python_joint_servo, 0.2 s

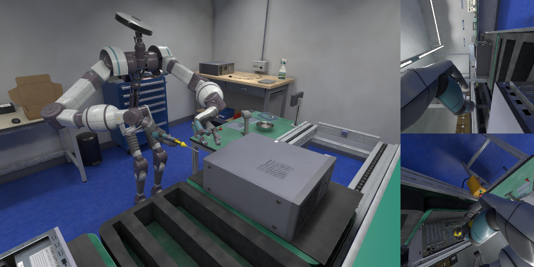R joints 50 60 -41 116 56 -32 -124, 752 -233 997, 98 21 -1, -15 64 -75, 14, tips 22 40 153, 33 73 154, 8 75 154. L joints 96 -2 -68 38 -62 23 63, 1040 -265 1105, 84 -31 -45, 21 94 -28, 24, tips 21 -27 153, 22 -89 155, 9 -54 93. Torso joints 494. Base. Camera 1582 -840 1496, -66 63 -41, 69 72 -1
right.servo_j([0.865, 1.043, -0.711, 2.028, 0.973, -0.561, -2.166])
right.gripper.move(0.014)
right.move_thumb(0.022, 0.040, 0.153)
right.move_index(0.033, 0.073, 0.154)
right.move_middle(0.008, 0.075, 0.154)
left.servo_j([1.679, -0.041, -1.180, 0.671, -1.085, 0.400, 1.108])
left.gripper.move(0.024)
left.move_thumb(0.021, -0.027, 0.153)
left.move_index(0.022, -0.089, 0.155)
left.move_middle(0.009, -0.054, 0.093)
torso.move(0.494)
base.move(0.000, 0.000, 0.000)

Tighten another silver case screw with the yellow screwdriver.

right.servo_j([0.850, 0.981, -0.685, 2.080, 0.712, -0.709, -2.041])
right.gripper.move(0.001)
right.move_thumb(0.022, 0.058, 0.147)
right.move_index(0.032, 0.063, 0.150)
right.move_middle(0.008, 0.067, 0.150)
left.servo_j([1.703, -0.050, -1.235, 0.638, -1.009, 0.358, 1.123])
left.move_thumb(0.021, -0.028, 0.153)
